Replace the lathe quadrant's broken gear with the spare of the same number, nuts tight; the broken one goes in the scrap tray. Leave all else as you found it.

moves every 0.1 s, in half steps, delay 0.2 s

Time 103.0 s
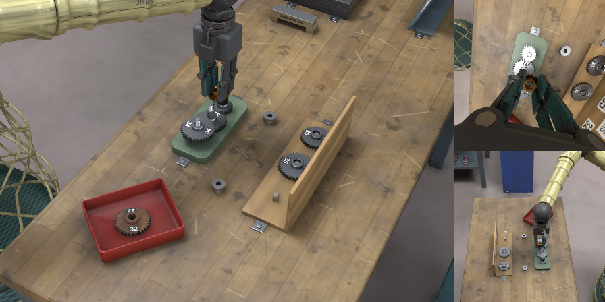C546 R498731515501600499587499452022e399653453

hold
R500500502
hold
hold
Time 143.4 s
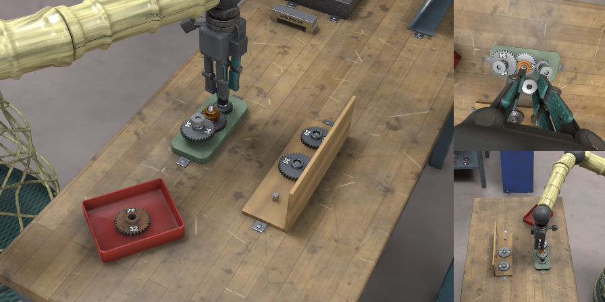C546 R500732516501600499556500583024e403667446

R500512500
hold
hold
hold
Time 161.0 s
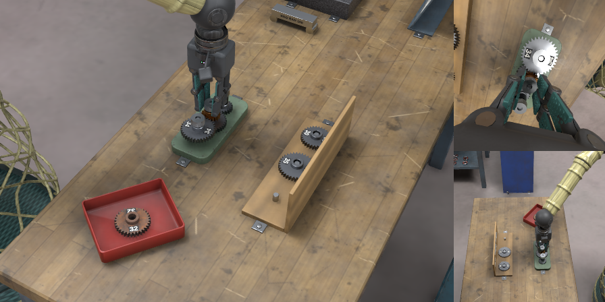C546 R496742516500600500410500543025e395626491

R500496502500490500500
R500486502500450500500
R500478500500406502500e498520434
R500484498500384502500e503534418
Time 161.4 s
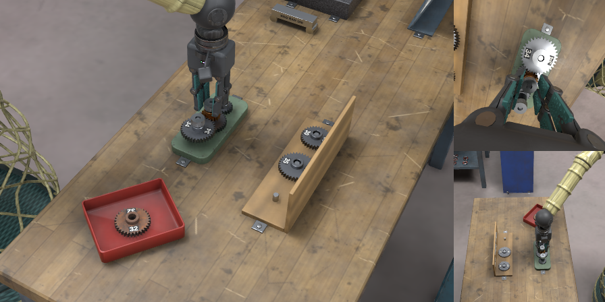C546 R497742516500600500409500541035e395626491

R500496498500380500500e505542422
R500502500500380500500
R500500500500380500500e508546434
R500500500500382502500
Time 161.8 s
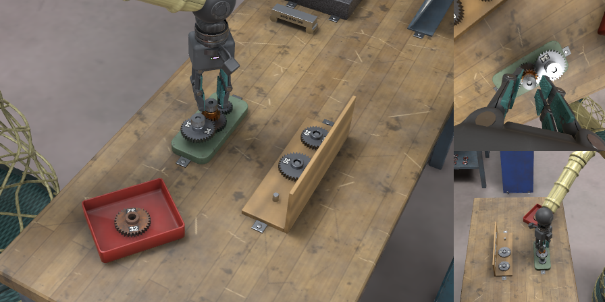C546 R496739516500600500406500465035e395632476

R500500500500384502500e510550444
R500500502500386500500
R498500500500386500500e508548452
R500500500500388502500
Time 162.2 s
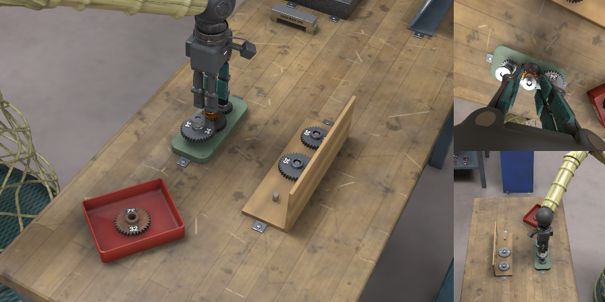C546 R497739516500600500468500405035e397642463

R500502500500390502500e510548462
R500502502502392500500
R500500502502392500500e508544470
R500498500500390500500
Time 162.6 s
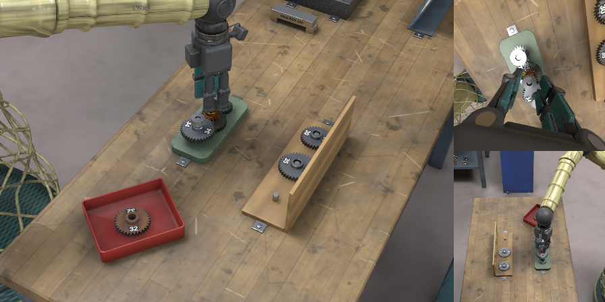C546 R497739516500600500548500412035e399652454

R500502500500390500500e508540476
R500500502500392500500e508542476
R498500500500392500500
R498500500500392500500e508538482
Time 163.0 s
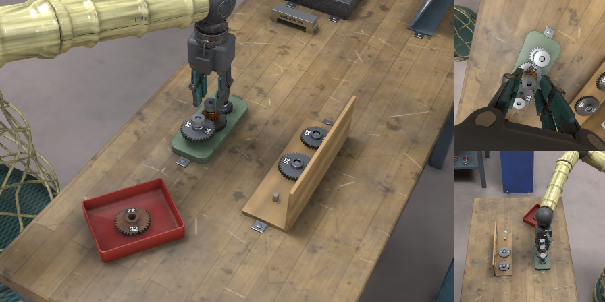C546 R497738516500600500597500475035e400660448

R500500502500390500500
R500502502500390502500e508538486
R500510500500392500500
R500522500500392500500e508542486
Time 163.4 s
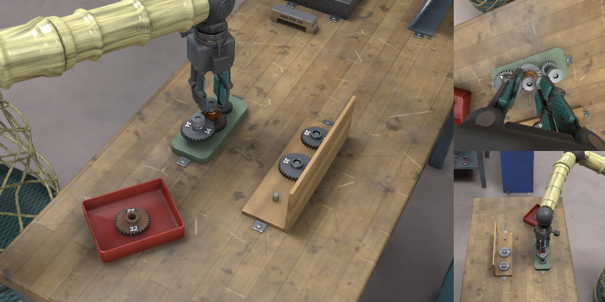C546 R496739515500600500585500552035e401668444

R500518500500418500500e506534488
R500510500500462500500e504518494
hold
hold
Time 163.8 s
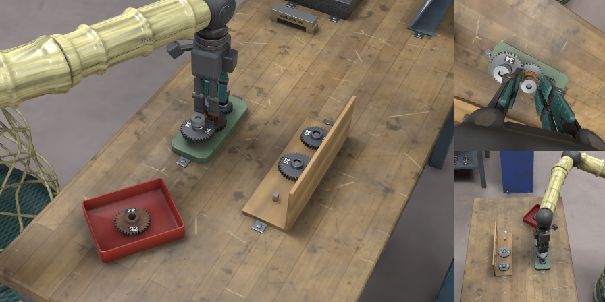C546 R496742515500600500528500596035e403676441

R500500500500500500465
hold
hold
hold
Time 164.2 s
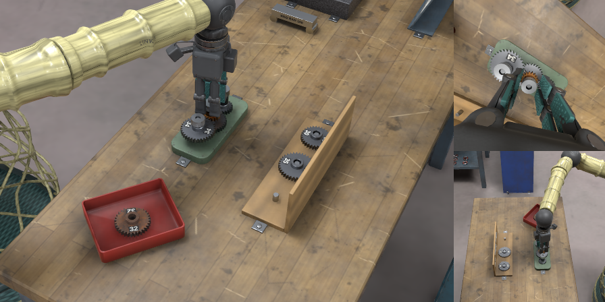C546 R496742515500600500524500597033e403677441

hold
R500498502500528500500
R500498502500572500500e498480508
R500498502500598500500
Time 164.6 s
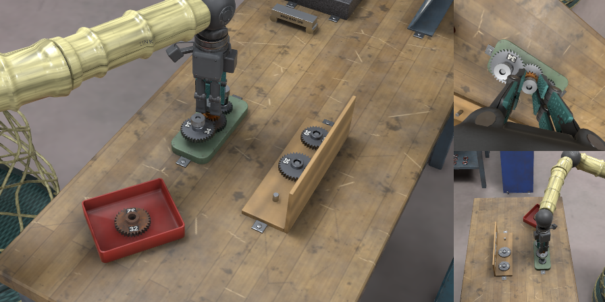C546 R496742515500600500526500597025e403677441

R500500502498606500500e496470514
R500500502498608500500
R500500502500606500500e496470514
R500500502500606500500
